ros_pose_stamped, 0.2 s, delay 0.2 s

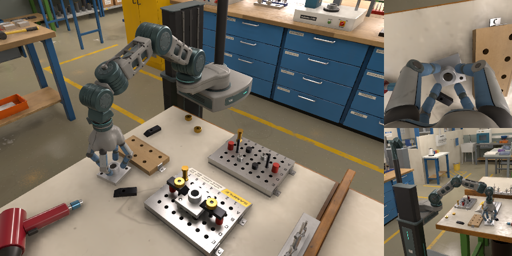R 168 -640 49, 0 0 -100, 73 69 0, 51, tips 0 -36 157, 35 0 157, 0 35 157, -35 0 157. Base. Camera 838 -917 703, -57 56 -60, 70 72 0
pose: {position: {x: 0.1676, y: -0.6400, z: 0.0487}, orientation: {x: -0.395, y: -0.919, z: -0.001, w: 0.003}}
gripper: {position: 0.0514}
thumb: {thumb_x: 0.0000, thumb_y: -0.0357, thumb_z: 0.1569}
index: {index_x: 0.0345, index_y: 0.0000, index_z: 0.1572}
middle: {middle_x: 0.0000, middle_y: 0.0347, middle_z: 0.1571}
ring: {ring_x: -0.0354, ring_y: 0.0000, ring_z: 0.1569}
base: {forward: 0.0000, left: 0.0000, turn_left: 0.000}

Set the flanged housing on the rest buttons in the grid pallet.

pose: {position: {x: 0.1676, y: -0.6408, z: 0.0339}, orientation: {x: -0.395, y: -0.919, z: 0.004, w: 0.000}}
gripper: {position: 0.0389}
thumb: {thumb_x: 0.0000, thumb_y: -0.0342, thumb_z: 0.1567}
index: {index_x: 0.0305, index_y: 0.0000, index_z: 0.1567}
middle: {middle_x: 0.0000, middle_y: 0.0307, middle_z: 0.1566}
ring: {ring_x: -0.0318, ring_y: 0.0000, ring_z: 0.1569}
base: {forward: -0.0001, left: 0.0000, turn_left: 0.000}
